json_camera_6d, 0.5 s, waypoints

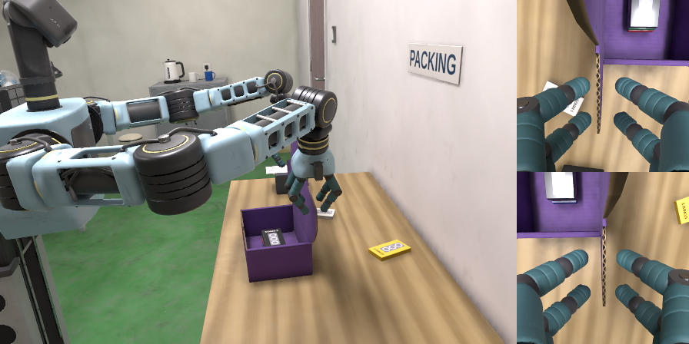R 115 64 850, 7 83 55, 99 -12 6, 23, tips 19 -20 130, 19 19 130, -19 20 130, -19 -20 130. L 82 -30 1127, 12 99 9, -99 12 -8, 21, tips 19 18 131, 19 -19 131, -19 -19 132, -19 18 132. Base. Camera 548, -7 -94 -33
{"right": {"position": [0.115, 0.064, 0.850], "rotation": [-0.119, -0.541, 0.833, 0.990, -0.124, 0.060], "gripper": 0.023, "thumb": [0.019, -0.020, 0.130], "index": [0.019, 0.019, 0.130], "middle": [-0.019, 0.020, 0.130], "ring": [-0.019, -0.020, 0.130]}, "left": {"position": [0.082, -0.030, 1.127], "rotation": [0.090, 0.081, -0.993, -0.989, 0.124, -0.080], "gripper": 0.021, "thumb": [0.019, 0.018, 0.131], "index": [0.019, -0.019, 0.131], "middle": [-0.019, -0.019, 0.132], "ring": [-0.019, 0.018, 0.132]}, "base": [0.000, 0.000, 0.000]}

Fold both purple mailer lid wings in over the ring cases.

{"right": {"position": [0.115, 0.066, 0.851], "rotation": [-0.119, -0.541, 0.833, 0.990, -0.124, 0.061], "gripper": 0.015, "thumb": [0.019, -0.016, 0.132], "index": [0.019, 0.016, 0.131], "middle": [-0.019, 0.015, 0.131], "ring": [-0.019, -0.015, 0.131]}, "left": {"position": [0.083, -0.027, 1.128], "rotation": [0.090, 0.081, -0.993, -0.989, 0.124, -0.080], "gripper": 0.012, "thumb": [0.019, 0.013, 0.132], "index": [0.019, -0.014, 0.132], "middle": [-0.019, -0.012, 0.131], "ring": [-0.019, 0.011, 0.131]}, "base": [0.000, 0.000, 0.000]}
